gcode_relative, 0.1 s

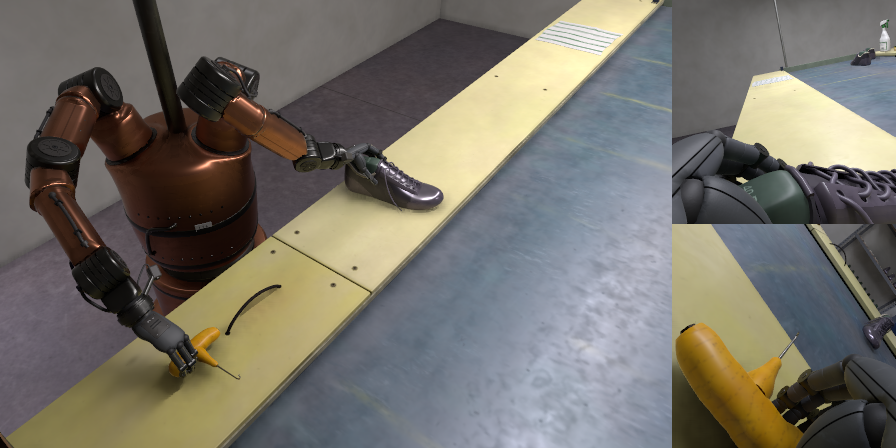R 679 77 33, 6 7 -100, 60 79 9, 31, tips 14 16 104, 18 59 105, 4 60 105, -11 62 102. L 183 526 70, 19 68 -71, 82 -51 -27, 52, tips 14 1 105, 18 -63 105, 3 -64 105, -11 -64 102. Camera 1277 327 844, -76 6 -65, 10 99 -3

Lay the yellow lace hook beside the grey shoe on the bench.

T1 G91 G1 X-5.9 Y6.3 Z16.5 A-0.1 B0.0 C1.0 S16.2
T2 G91 G1 X0.0 Y0.0 Z0.0 A0.0 B0.0 C0.0 S37.2
